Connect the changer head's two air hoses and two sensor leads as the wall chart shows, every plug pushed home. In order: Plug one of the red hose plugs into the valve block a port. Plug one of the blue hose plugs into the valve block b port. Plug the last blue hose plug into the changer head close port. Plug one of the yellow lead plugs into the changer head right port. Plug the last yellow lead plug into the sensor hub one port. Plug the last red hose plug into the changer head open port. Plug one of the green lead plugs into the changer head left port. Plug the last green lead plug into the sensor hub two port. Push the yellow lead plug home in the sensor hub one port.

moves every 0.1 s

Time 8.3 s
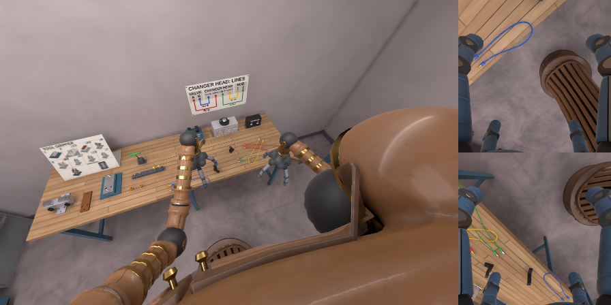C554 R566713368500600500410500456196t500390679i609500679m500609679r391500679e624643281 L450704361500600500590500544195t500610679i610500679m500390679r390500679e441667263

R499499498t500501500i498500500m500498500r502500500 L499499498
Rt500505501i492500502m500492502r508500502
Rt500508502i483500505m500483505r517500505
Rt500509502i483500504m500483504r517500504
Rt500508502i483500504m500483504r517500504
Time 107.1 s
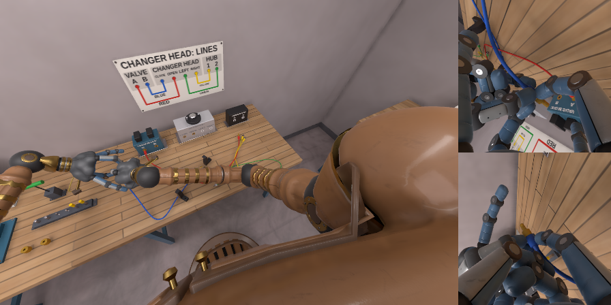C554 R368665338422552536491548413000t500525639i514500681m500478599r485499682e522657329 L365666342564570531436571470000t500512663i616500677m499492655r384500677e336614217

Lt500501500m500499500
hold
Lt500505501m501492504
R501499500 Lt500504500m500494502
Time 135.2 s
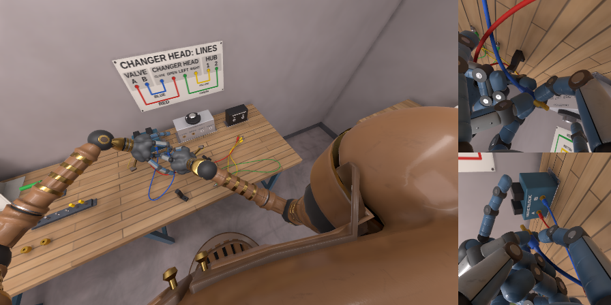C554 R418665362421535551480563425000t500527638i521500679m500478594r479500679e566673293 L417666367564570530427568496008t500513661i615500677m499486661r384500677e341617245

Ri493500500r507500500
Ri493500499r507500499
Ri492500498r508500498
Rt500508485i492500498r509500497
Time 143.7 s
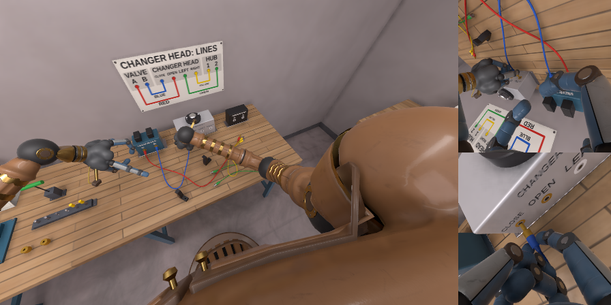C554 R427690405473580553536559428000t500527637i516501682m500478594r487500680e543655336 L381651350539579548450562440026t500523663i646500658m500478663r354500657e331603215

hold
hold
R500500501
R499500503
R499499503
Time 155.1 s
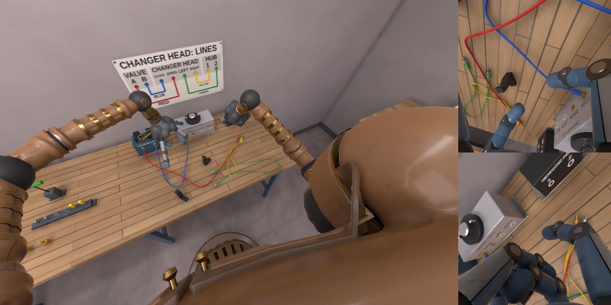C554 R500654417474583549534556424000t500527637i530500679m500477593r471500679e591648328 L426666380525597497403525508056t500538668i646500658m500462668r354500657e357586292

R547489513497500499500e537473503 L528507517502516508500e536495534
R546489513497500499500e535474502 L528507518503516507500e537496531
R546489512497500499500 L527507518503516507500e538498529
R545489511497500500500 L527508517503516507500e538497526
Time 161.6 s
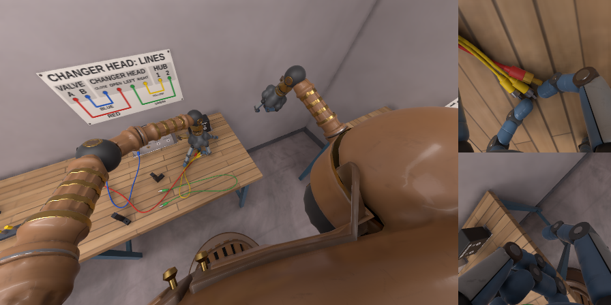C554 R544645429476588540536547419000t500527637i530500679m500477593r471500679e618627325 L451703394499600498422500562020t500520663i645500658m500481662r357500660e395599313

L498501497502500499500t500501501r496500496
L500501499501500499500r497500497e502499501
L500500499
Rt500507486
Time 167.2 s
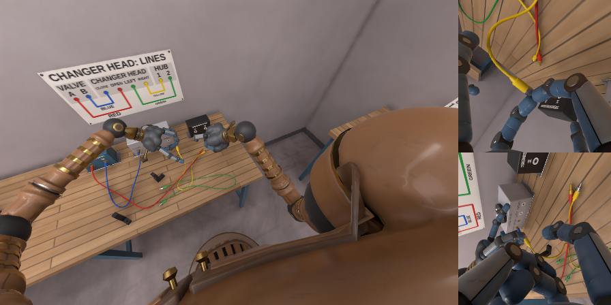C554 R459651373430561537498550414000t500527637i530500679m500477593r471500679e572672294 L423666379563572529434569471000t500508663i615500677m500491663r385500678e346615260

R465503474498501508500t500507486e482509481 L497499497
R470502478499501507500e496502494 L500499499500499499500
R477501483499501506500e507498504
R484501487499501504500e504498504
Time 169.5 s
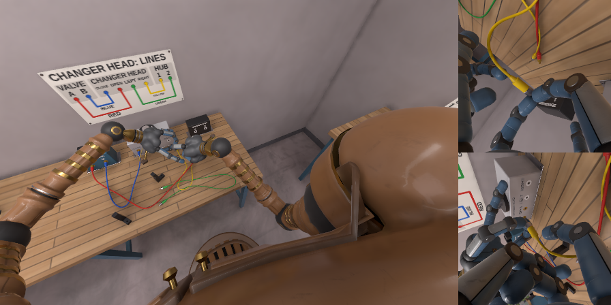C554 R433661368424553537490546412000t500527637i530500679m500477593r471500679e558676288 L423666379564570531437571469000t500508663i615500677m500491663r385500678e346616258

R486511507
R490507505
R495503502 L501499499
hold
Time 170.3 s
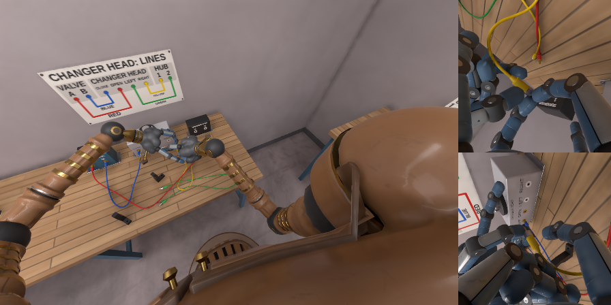C554 R427665370424553537489547412000t500527637i530500679m500477593r471500679e550677285 L423666379564570531437571469000t500508663i615500677m500491663r385500678e346616258

Rt500507485i493500500r507500500
hold
Ri493500500r507500500
Ri493500500r507500500
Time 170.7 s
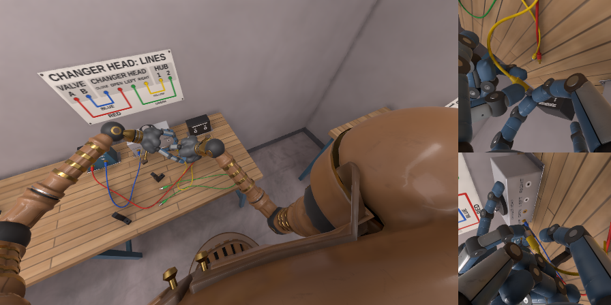C554 R427665370424553537489547412000t500527637i523500679m500477593r478500679e551677285 L423666379564570531437571469000t500508663i615500677m500491663r385500678e346616258

Ri493500500r507500500
Rt500507486i493500499r507500499
Ri493500499r507500499
Ri492500498r508500498
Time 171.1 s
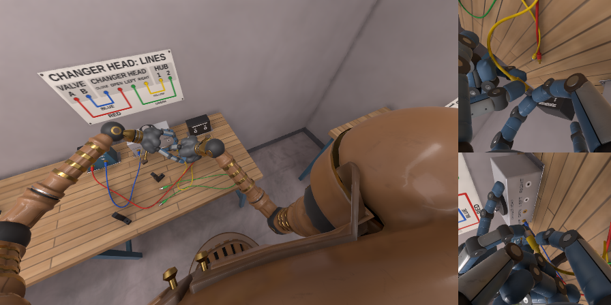C554 R427665370424553537489547412000t500527637i515500679m500477593r485500679e551677285 L423666379564570531437571469000t500508663i615500677m500491663r385500678e346616258

Ri491500497r508500498
Rt500507485i491500497r508500498
Ri490500497r509500498
Ri490500496r510500496
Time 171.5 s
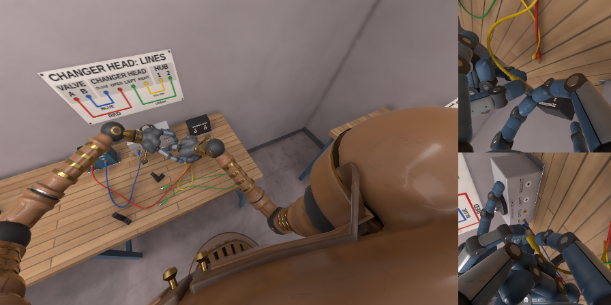C554 R427664370424553537490547412000t500527637i514500681m500477592r486500681e551677285 L423666379564570531437571470000t500508663i615500677m500491663r385500678e346616258

Lt500492493m500513490r499500499
Lt500490491m500515487
Rt500507486 Lt500495496m500508494
Lt500500501m500501500r500500501
Lt500501500m500499500
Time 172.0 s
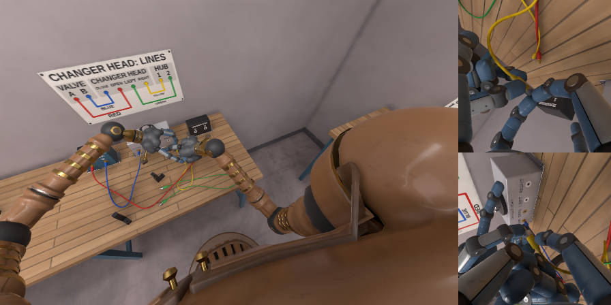C554 R427664370424553537490547412000t500527637i514500681m500477593r486500681e551677285 L423666379564570531437571470000t500509664i615500677m500491663r384500677e346616258

Lt500502500m500498500r501500501
Lt500503499m500497499
Lt500503500m500497500
Lt500509500i513500494m500492500r487500493
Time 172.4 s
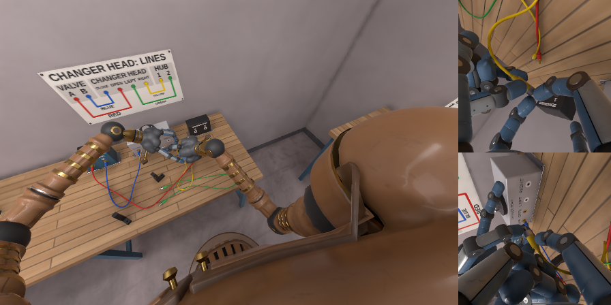C554 R427665370424553537490547412000t500527637i514500681m500477592r486500681e551677285 L423666379564570531437571470005t500512663i616500677m500488662r385500678e346616258

Lt500514500i517500491m500489501r479500488
Li517500490r479500487
Lt500504500i514500490m500494500r484500489
Lt500499500i514500490r489500491
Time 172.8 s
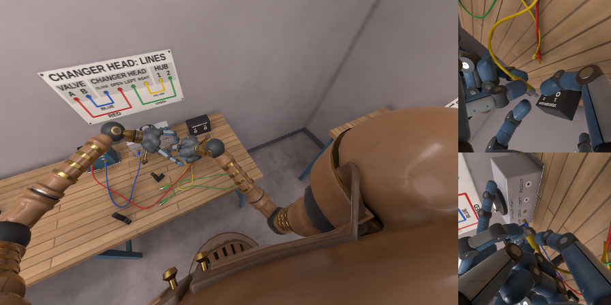C554 R427665370424553537490547412000t500527637i514500681m500477593r486500681e551677285 L423666379564570531437571469027t500524663i637500665m500478663r360500663e346616258

Li510500492r492500494
Li506500495
Li503500497
L497494497r499500499
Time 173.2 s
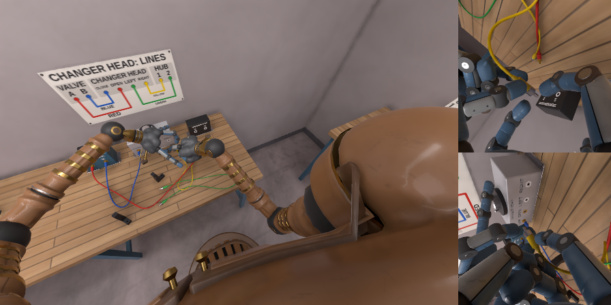C554 R427665370424553537490547412000t500527637i514500681m500477593r486500681e551677285 L423666379564570531437571469026t500523663i645500658m500477663r355500658e346616258

L489486493
L478481488500499501500
L469480482499496501500e485488478
L461483477499494502500e483488470
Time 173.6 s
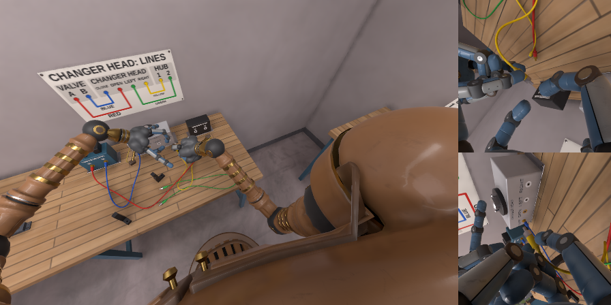C554 R427665370424553537489547412000t500527637i514500681m500477593r486500681e551677285 L411658373561571534437570466026t500523663i646500658m500477663r354500657e341613250

L458488475499493502500e485492466
R501500500500500499500e495501501 L463492477498493502500e488494469
R499500502501500497500e493500505 L473495483498494501500e492495477
R497502503502500496500 L480497487499495501500
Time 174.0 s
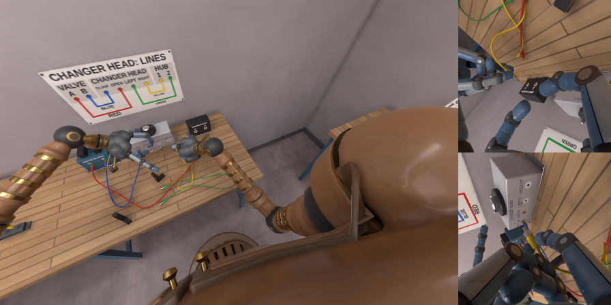C554 R426665371426555538491548413000t500527637i514500681m500477593r486500681e549677286 L395655364556573539440568458026t500523663i646500657m500477663r354500657e335610236

R497502504502500496500 L481497488499495501500
R496502505503500494500 L478496486499495502500
R493502507505500491500e511486549 L475495484499495502500e495494480
R490501510506500490500e509481558 L472495482499494501500e494492478
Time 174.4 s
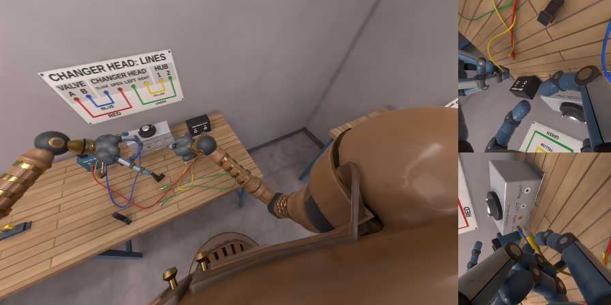C554 R423666375433561541497554416000t500527637i514500681m500477593r486500681e552674300 L384654358551575542442566452026t500523663i646500657m500477663r354500657e333608227

R488501512506500489500e501478558 L468496481498493502500
R486502514507500487500 L464496478498492502500
R484503515508500485500 L463495477498491502500
R483504515508500484500e473477541 L466495478498492502500
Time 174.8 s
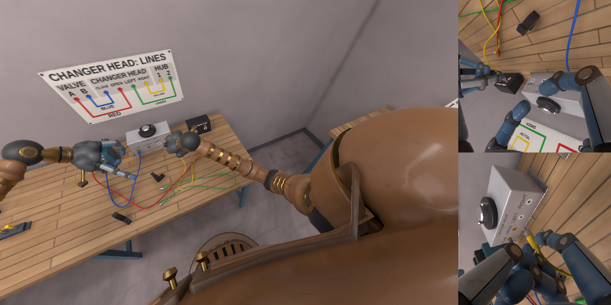C554 R417668381447570548510562422000t500527637i514500681m500477593r486500681e549663324 L368652348543577546447563443026t500523663i646500657m500477663r354500657e332606213

R484504515508500484500e469478535 L472495482498494501500
R484506515508500484500 L479496486499495501500
R484511517508500484500 L487497491499496501500
R483519518508499485500 Le499496499
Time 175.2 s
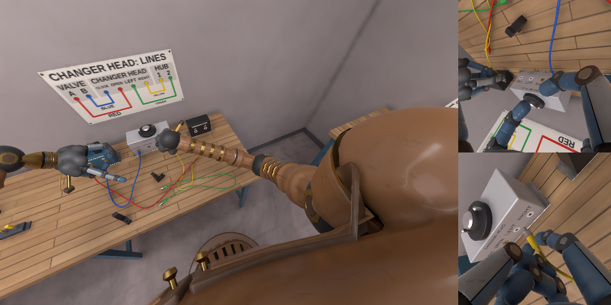C554 R409673390465574557526566430000t500527637i514500681m500477592r486500681e535653339 L359651343539579548451562439026t500523663i646500657m500477663r354500657e332604206

R486528516506499488500
R492534511503500494500 L502499500
R497533506
R501526504501500500500
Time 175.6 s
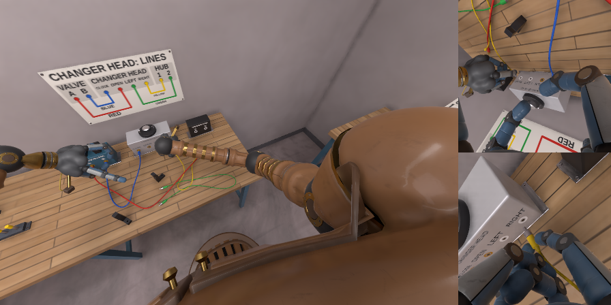C554 R405687394472575560532567433000t500527637i514500681m500477593r486500681e528650341 L359651343539579548450562439026t500523663i646500657m500477663r354500657e332603205

R502517502
R502508500
R501502499
hold
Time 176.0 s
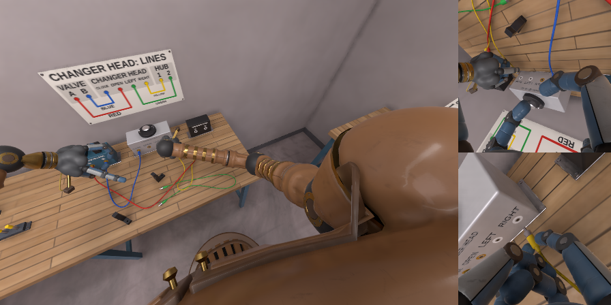C554 R405690395472574561532567433000t500527637i514500681m500477592r486500681e528651339 L359651343539579548450562439026t500523663i646500657m500477663r354500657e331603205

hold
hold
hold
hold
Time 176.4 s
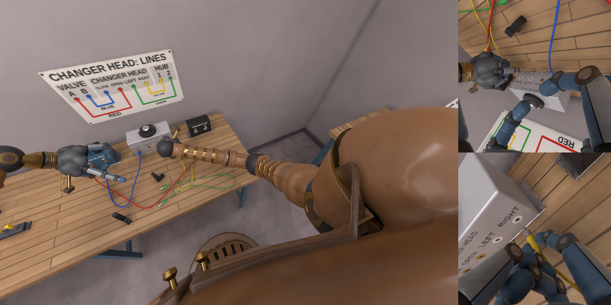C554 R405690395471574560532567433000t500527637i514500681m500477593r486500681e529651339 L359651343539579548450562439026t500523663i646500657m500477663r354500657e331603205

hold
hold
R499498503501500501500
R497497505
R498498506501501501500
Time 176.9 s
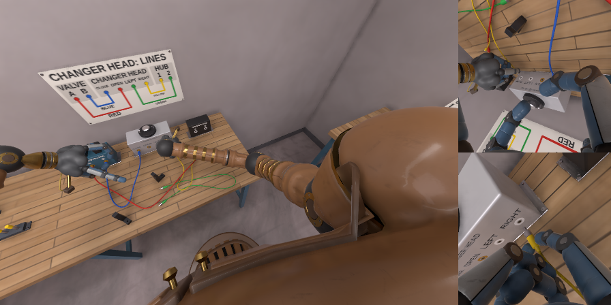C554 R404690396471574561532568434000t500527637i514500681m500477593r486500681e528650340 L359651343539579548450562439026t500523663i646500657m500477663r354500657e331603205

R499499505
R499499504
R499498503
R500498502
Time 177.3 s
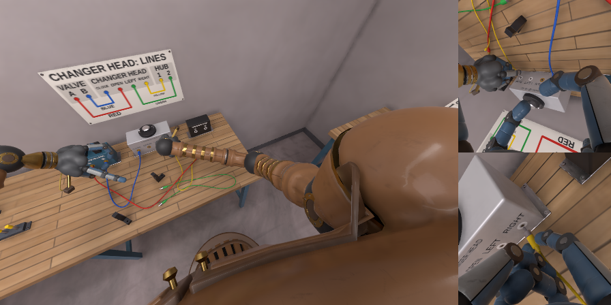C554 R403690398471573562531568434000t500527637i514500681m500477593r486500681e527649340 L359651343539579548450562439026t500523663i646500657m500477663r354500657e331603205

hold
hold
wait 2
R501499501
R500499503
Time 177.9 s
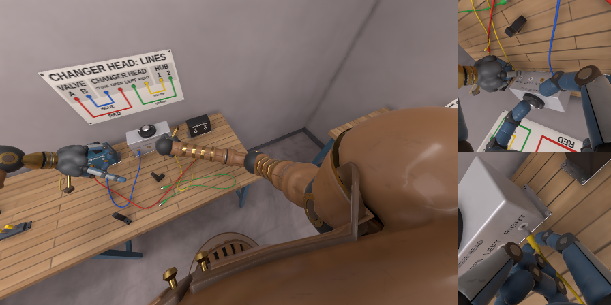C554 R403690399471573562531568434000t500527637i514500681m500477592r486500681e527649341 L359651343539579548450562439026t500523663i646500657m500477663r354500657e331603205

R500499503
R500499503
R499499504
R499499505
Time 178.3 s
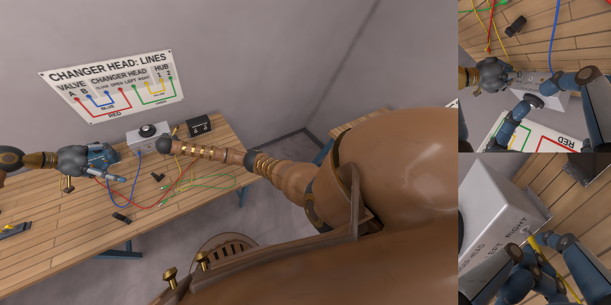C554 R402690400471573562531568434000t500527637i514502681m500477593r486502681e526648342 L359651343539579548450562439026t500523663i646500657m500477663r354500657e331603205

R499499505
R498499505
R498498506
R499499504
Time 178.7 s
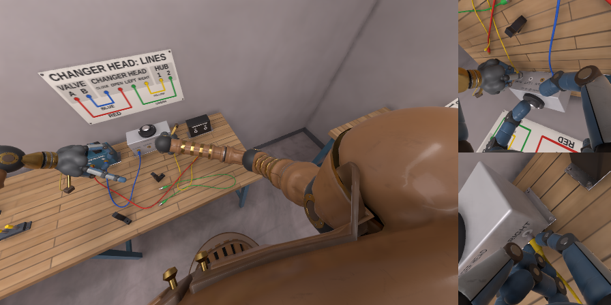C554 R401690403471573562531568434000t500527637i514501681m500477593r486502681e525647342 L359651343539579548450562439026t500523663i646500657m500477663r354500657e331603206

hold
hold
hold
hold
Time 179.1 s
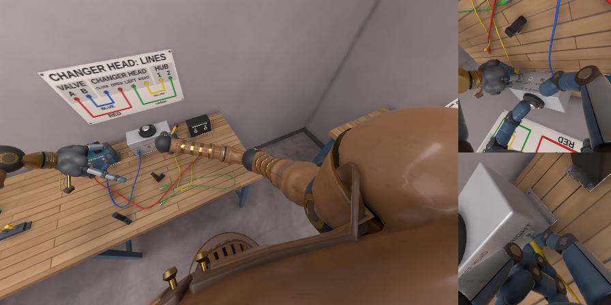C554 R401690403471573562531568434000t500527637i513501680m500477593r488502680e525647343 L359651343539579548450562439026t500523663i646500657m500477663r354500657e331603205

hold
hold
hold
Rt500507485i500500499r500500499
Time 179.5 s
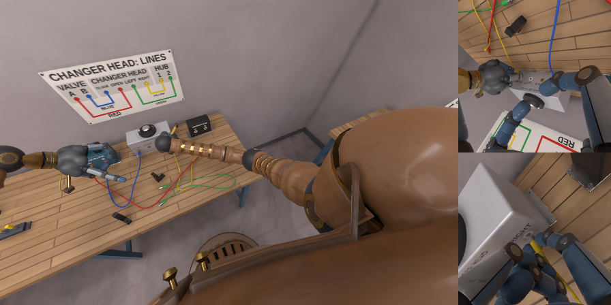C554 R401690403471573562531568434000t500527637i514501681m500477593r486502681e525647343 L359651343539579548450562439026t500523663i646500657m500477663r354500657e331603205

Ri507500501r493500501
R501499500i507500501r493500501
Ri507500501r493499501
Ri507499500m500501511r493499500
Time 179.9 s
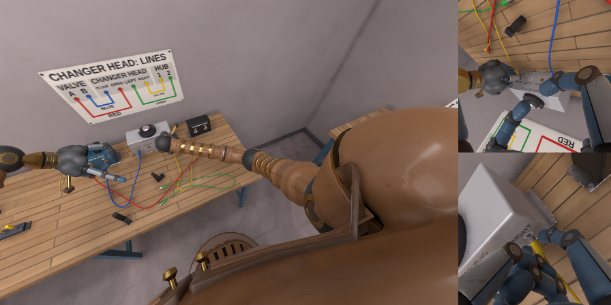C554 R401690403471573562531568434000t500527637i521501681m500477592r479501682e525647342 L359651343539579548450562439026t500523663i646500657m500477663r354500657e331603205

Ri506499500r493499500
Rt500507486i504499499r496499499
Ri500500498r499499498
Ri499500498
Rr501500499
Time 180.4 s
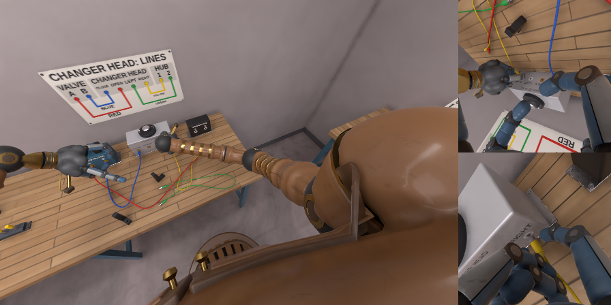C554 R401690403471573562531568434000t500527637i524500679m500477592r475500679e525647343 L359651343539579548450562439026t500523663i646500657m500477663r354500657e331603205

Rt500507485
hold
R502499499
R504500494
R506501489499499499500
R507501488t500507486
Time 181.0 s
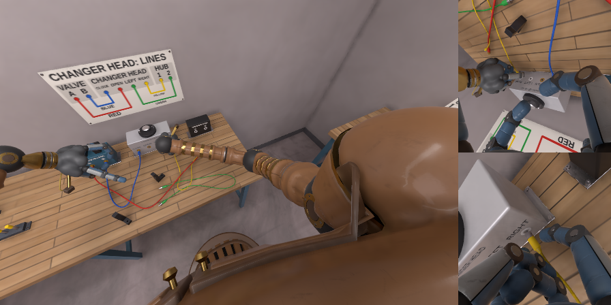C554 R402690401471574561532568434000t500527637i524500679m500477593r475500679e526648342 L359651343539579548450562439026t500523663i646500657m500477663r354500657e331603205

R507501489t500507487
R505501493499500500500t500507486
hold
Rt500507485
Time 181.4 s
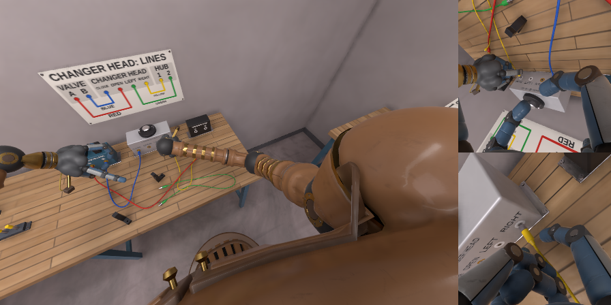C554 R404691398471574560532567433000t500528637i524500679m500477593r475500679e527650341 L359651343539579548450562439026t500523663i646500657m500477663r354500657e331603205

hold
R501498499i493500500r507500500
hold
Ri493500500r507500500
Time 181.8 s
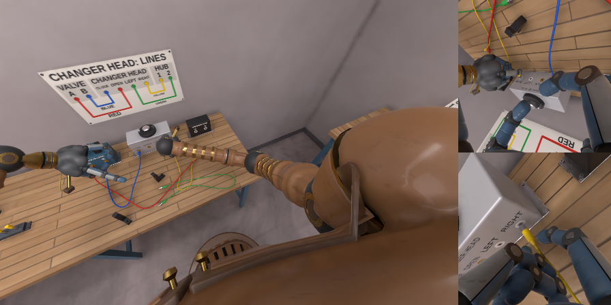C554 R404691398471574560532567433000t500527637i519500679m500477593r481500680e527649341 L359651343539579548450562439026t500523663i646500657m500477663r354500657e331603205

Rt500507486i492500498r508500498
Ri491500497r510500497
Ri490500496r510500496
Ri490500496r510500496
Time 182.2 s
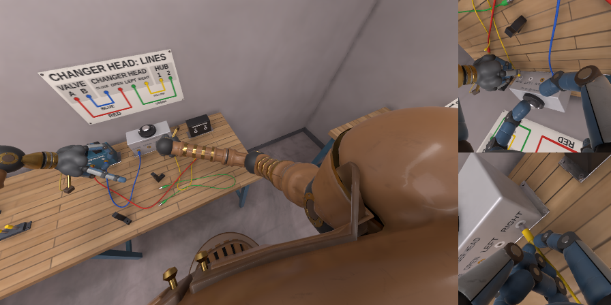C554 R404691398471574560532567433000t500528637i511500677m500477592r489500678e527649341 L359651343539579548450562439026t500523663i646500657m500477663r354500657e331603205

Rt500507485i490500496r511500495
Ri490500496r512500495
Ri488499494r513499492
Rt500507488i486499492r515499491
Ri485498491
Rr515498491
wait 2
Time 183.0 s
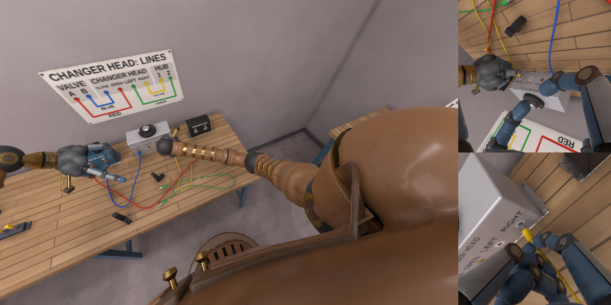C554 R404691397471575560532567433000t500528638i510500678m500477593r490500678e527649341 L359651343539579548450562439026t500523663i646500657m500477663r354500657e331603205

R501498501
R500498503
R499498505
R498498506
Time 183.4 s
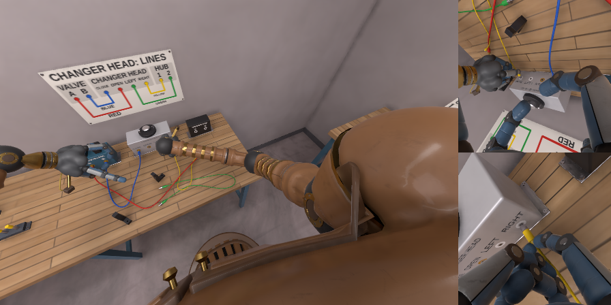C554 R403690398471575560532567433000t500528638i510502678m500477593r490502678e527649341 L359651343539579548450562439026t500523663i646500657m500477663r354500657e331603206

R498498508
R498498509
R498498510t500506486i491495494r509495494
Rt500507484i487490492r513490492
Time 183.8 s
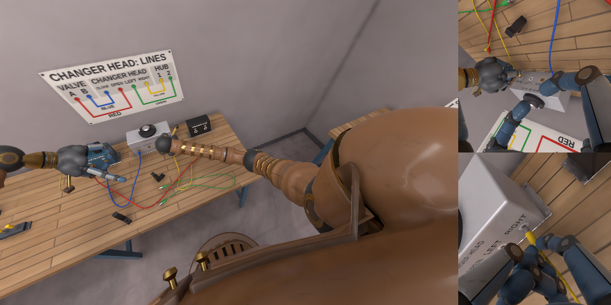C554 R402690400471575560532566432000t500528637i510506678m500477593r490506678e525648343 L359651344539579548450562439026t500523663i646500657m500477663r354500657e331603206

Rt500507486i485489491r515489491
Rt500507488i485489491r515489491
hold
Ri485490491r515490491
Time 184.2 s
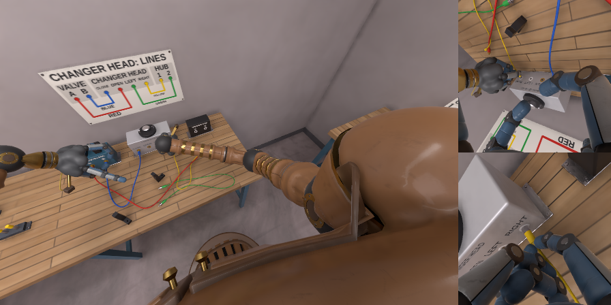C554 R402690400471575560533566432000t500528637i510502678m500477593r490502678e525648343 L359651344539579548450562439026t500523663i646500657m500477663r354500657e331603206

hold
hold
R501500504
R502500502
